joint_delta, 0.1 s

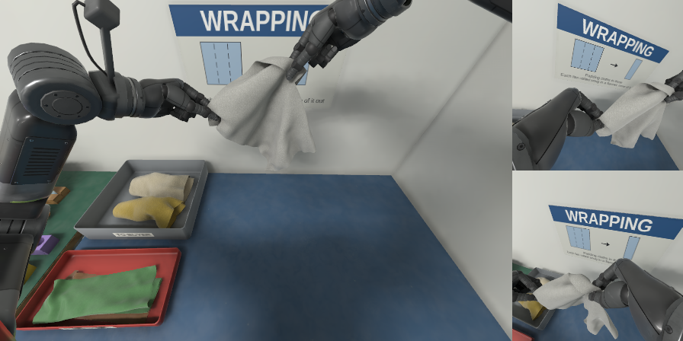R joints 127 43 -88 98 -79 65 -106, 481 -70 1291, 0 57 -82, 100 1 0, 0, tips 17 37 126, 24 51 126, 7 51 126, -10 43 56, -22 42 51. L joints 69 44 -30 124 69 -79 92, 453 92 1216, 12 -81 -57, -99 -14 0, 0, tips 14 -42 125, 25 -47 125, 6 -51 126, -10 -43 56, -22 -42 51. Torso joints 301. Base. Head 0 42. Camera 93 0 1396, 72 0 -69, 0 -100 0

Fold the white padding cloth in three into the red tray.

Rt504545476i494479490m497480487r500500500l500499501 L499500500501499501501500t507459477i493517492m498519488r500500500l500500500
